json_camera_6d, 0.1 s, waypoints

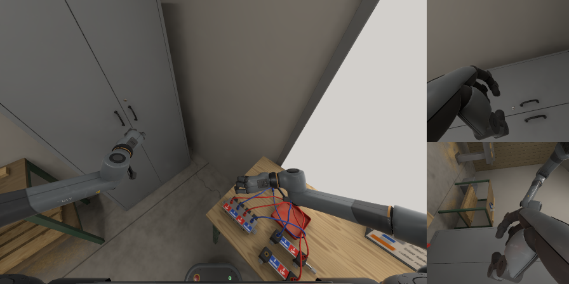R 120 187 647, -53 6 85, -83 16 -53, 14, tips 17 25 107, 26 68 109, 6 44 75, -13 40 67. L -380 -16 649, -69 -17 71, -59 69 -41, 14, tips 18 -25 108, 26 -68 109, 6 -44 75, -13 -40 67. Base. Camera 852, 0 -70 -71
{"right": {"position": [0.120, 0.187, 0.647], "rotation": [0.169, 0.985, 0.030, -0.834, 0.159, -0.529], "gripper": 0.014, "thumb": [0.017, 0.025, 0.107], "index": [0.026, 0.068, 0.109], "middle": [0.006, 0.044, 0.075], "ring": [-0.013, 0.040, 0.067]}, "left": {"position": [-0.380, -0.016, 0.649], "rotation": [0.418, 0.704, 0.575, -0.594, 0.690, -0.413], "gripper": 0.014, "thumb": [0.018, -0.025, 0.108], "index": [0.026, -0.068, 0.109], "middle": [0.006, -0.044, 0.075], "ring": [-0.013, -0.040, 0.067]}, "base": [0.000, 0.000, 0.000]}

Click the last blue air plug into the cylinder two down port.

{"right": {"position": [0.168, 0.180, 0.648], "rotation": [0.480, 0.877, -0.024, -0.657, 0.342, -0.672], "gripper": 0.015, "thumb": [0.017, 0.025, 0.107], "index": [0.026, 0.068, 0.109], "middle": [0.006, 0.044, 0.076], "ring": [-0.013, 0.040, 0.067]}, "left": {"position": [-0.379, -0.016, 0.649], "rotation": [0.417, 0.704, 0.575, -0.594, 0.690, -0.414], "gripper": 0.014, "thumb": [0.018, -0.025, 0.108], "index": [0.026, -0.068, 0.109], "middle": [0.006, -0.044, 0.075], "ring": [-0.013, -0.041, 0.066]}, "base": [0.000, 0.000, 0.000]}
